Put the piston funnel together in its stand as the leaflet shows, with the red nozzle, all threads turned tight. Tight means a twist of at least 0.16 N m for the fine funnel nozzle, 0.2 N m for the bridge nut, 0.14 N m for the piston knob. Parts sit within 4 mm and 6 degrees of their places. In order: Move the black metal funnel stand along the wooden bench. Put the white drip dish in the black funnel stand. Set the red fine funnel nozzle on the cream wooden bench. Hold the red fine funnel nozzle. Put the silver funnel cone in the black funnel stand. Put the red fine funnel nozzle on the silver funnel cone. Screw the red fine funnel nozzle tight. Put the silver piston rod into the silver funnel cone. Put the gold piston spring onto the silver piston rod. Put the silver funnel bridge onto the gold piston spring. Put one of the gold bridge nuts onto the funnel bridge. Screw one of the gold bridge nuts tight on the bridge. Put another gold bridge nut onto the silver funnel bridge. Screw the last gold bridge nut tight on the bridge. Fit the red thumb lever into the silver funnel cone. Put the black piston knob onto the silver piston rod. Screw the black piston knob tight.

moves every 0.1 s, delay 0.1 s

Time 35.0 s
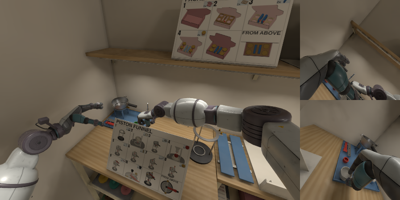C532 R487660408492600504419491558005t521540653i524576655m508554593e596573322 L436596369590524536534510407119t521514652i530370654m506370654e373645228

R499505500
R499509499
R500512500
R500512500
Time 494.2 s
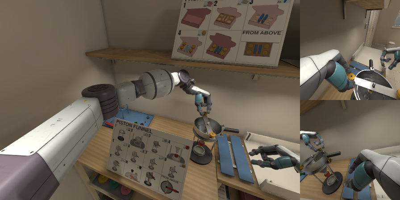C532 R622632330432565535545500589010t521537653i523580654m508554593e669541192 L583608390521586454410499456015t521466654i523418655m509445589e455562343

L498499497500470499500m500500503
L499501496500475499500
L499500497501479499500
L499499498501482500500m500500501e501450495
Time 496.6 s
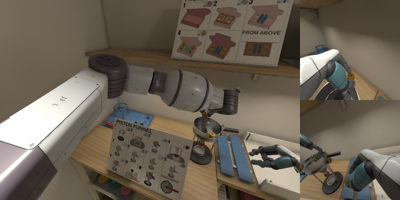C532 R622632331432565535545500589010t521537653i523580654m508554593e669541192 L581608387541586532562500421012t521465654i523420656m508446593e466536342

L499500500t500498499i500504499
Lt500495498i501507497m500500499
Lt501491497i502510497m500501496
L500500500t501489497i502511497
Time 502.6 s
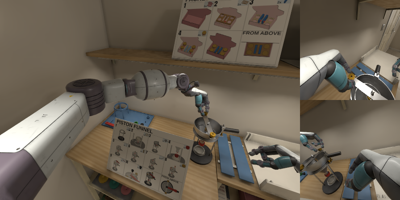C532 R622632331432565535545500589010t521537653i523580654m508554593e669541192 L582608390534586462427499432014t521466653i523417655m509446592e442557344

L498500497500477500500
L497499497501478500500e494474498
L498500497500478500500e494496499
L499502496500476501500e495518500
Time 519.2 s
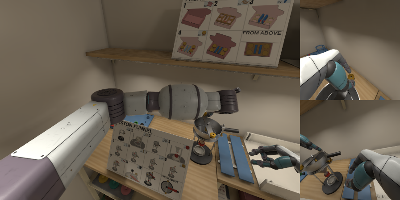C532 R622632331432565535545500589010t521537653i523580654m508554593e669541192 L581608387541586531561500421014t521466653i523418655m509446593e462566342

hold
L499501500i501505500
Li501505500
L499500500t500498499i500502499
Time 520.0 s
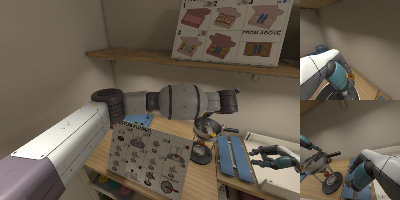C532 R622632331432565535545500589010t521537653i523580654m508554593e669541192 L580608387540586531561500421008t521464653i524424655m509446590e461566342

Lm500500496
Lm500500496
L500500500500502500500m500500496
L499500501500509500500
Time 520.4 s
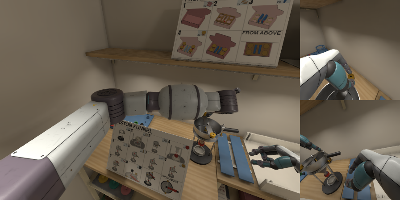C532 R622632331432565535545500589010t521537653i523580654m508554593e669541192 L581608387540586531561500421008t521463653i524424655m509446585e461566342

L499500502500518500500m500500496
L498500503500525499500e464497503
L498499504500529499500m500500497
L498499505500531499500m500499498
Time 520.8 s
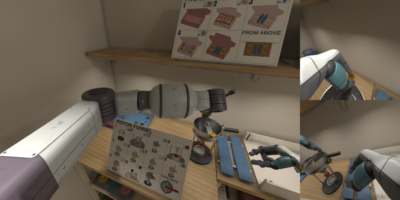C532 R622632331432565535545500589010t521537653i523580654m508554593e669541192 L581608388547586520539500408008t522463653i524424655m509446581e453565343

L499499505500531499500e462498499
L499499504499531498500m500498498e466496499
L499499504499531498500e472495499
L500500504499532499500e479497499
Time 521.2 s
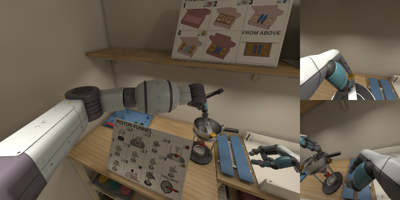C532 R622632331432565535545500589010t521537653i523580654m508554593e669541192 L581608388550586498497500400009t522463653i524424655m509445579e439564343

L501499504500532499500e487496499
L501499504500530498500e493497499
L501499504500529498500e500502500
L502499504500528498500
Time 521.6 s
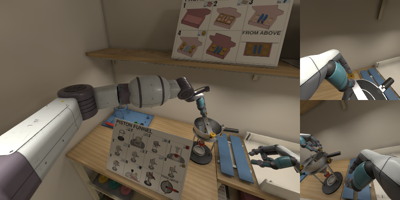C532 R622632331432565535545500589010t521537653i523580654m508554593e669541192 L581608389545586477455500410009t522463653i524424655m509444578e434562343

L503499504499528498500
L503498503499529499500
L504499503500530499500
L505499502500531499500
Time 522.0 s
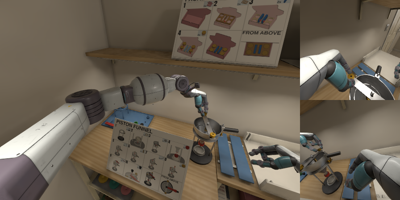C532 R622632331432565535545500589010t521537653i523580654m508554593e669541192 L581608389533586461424499435009t522463653i524424655m509444578e439567343

L505499502500531499500
L504499501499528500500
L504499501499524500500
L503499500500517500500
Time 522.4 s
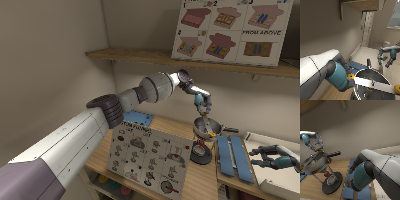C532 R622632331432565535545500589010t521537653i523580654m508554593e669541192 L582608390515586451404500471009t522463653i524424655m509444578e457572341

L501499500
hold
hold
hold
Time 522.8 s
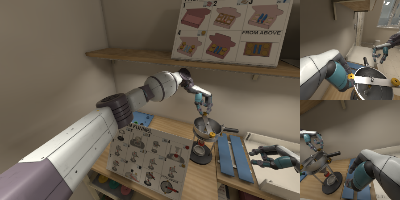C532 R622632331432565535545500589010t521537653i523580654m508554593e669541192 L582608390510586450402500481009t522463653i524424655m509444578e467571340

hold
Lt500495499i501506499
Lt500499500i500501500
Lt500501500i500499500
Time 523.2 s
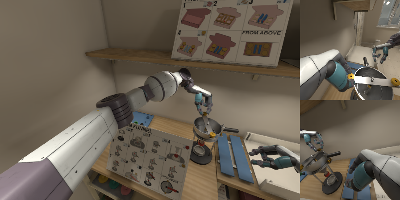C532 R622632331432565535545500589010t521537653i523580654m508554593e669541192 L582608390510586450402500481010t522464653i523423655m509444578e467571340

hold
Lt500501500i500499500
Lt500501500
Lt500502500i500498500
hold
Lt500501500m500500502
Lt500499500i499498500m500501507
Lt500499500m500502509
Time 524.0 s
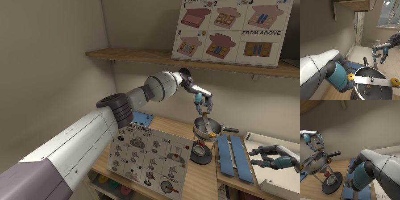C532 R622632331432565535545500589010t521537653i523580654m508554593e669541192 L582608390510586450402500481014t521466653i523420655m509444579e467570340

Li500499500m500503506
L499500500500496500500m500502505e490498502
L498500500500483501500m500501504e463501505
L495499500500472501500e442499506
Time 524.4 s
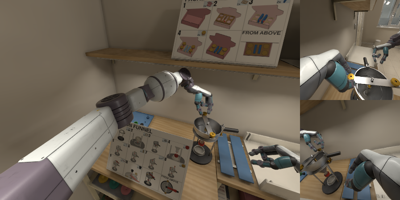C532 R622632331432565535545500589010t521537653i523580654m508554593e669541192 L582608390511586450402500479013t521466653i523418655m509447587e466570341

L493500498500468499500m499499502e438492505
L494498497500469499500m499499502e447483503
L496499496500470499500e458478502
L498502496500471499500m500499502
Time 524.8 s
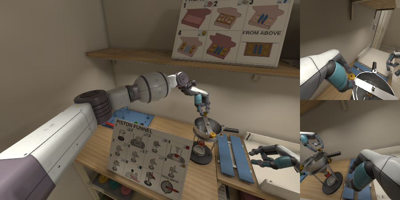C532 R622632331432565535545500589010t521537653i523580654m508554593e669541192 L582608390529586458418499442013t521466653i523418655m508447591e445567343

L499501497500473500500e476482500
L498500496500474500500e485498499
L498501496500474500500e491514498
L497501497500472500500e497514498
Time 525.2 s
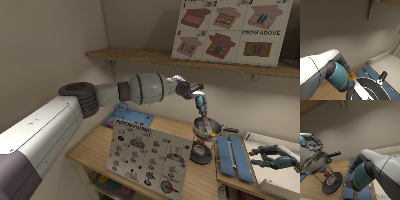C532 R622633331432565535545500589010t521537653i523580654m508554593e669541192 L581608389543586472446499416013t521466653i523418655m508446593e434561343

L499500497500468501500
L500500496501465501500
L501501494501461501500
L502501494500454502500e544504502
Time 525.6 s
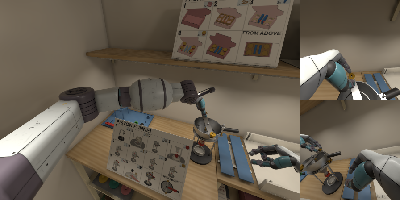C532 R622632331432565535545500589010t521537653i523580654m508554593e669541192 L581608389551586493487499401013t521466653i523418655m508446593e435565343

L502500494500451502500e558500501
L503500494501455502500e563500499
L503501495501466503500e552502497
L502501497500482503500
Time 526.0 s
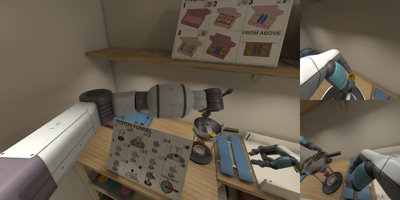C532 R622632331432565535545500589010t521537653i523580654m508554593e669541192 L580608388547585524548499412013t521466653i523418655m508446593e453567343

L500500500500493502500
L498500501
hold
Li500504500
